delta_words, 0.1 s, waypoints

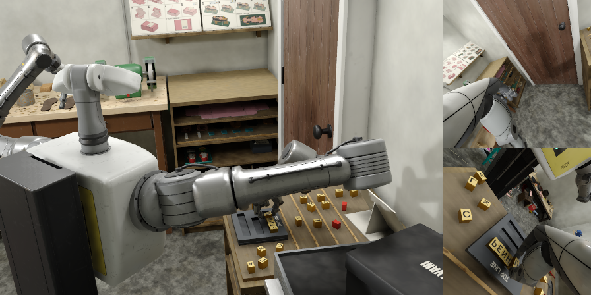R 103 768 1272, 11 91 39, -98 17 -13, 7, tips 16 33 134, 17 66 135, 7 48 68, -11 46 60. L -527 486 1617, 0 100 0, -64 0 -77, 104, tips 9 10 133, 25 -112 135, 6 -113 135, -11 -113 131. Camera 823, -2 39 92, 100 5 0

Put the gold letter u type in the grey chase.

R down 4 near 2 tipnear 1 tipleft 5 close 7t501521493i503480493m500500500r500499501 L left 1
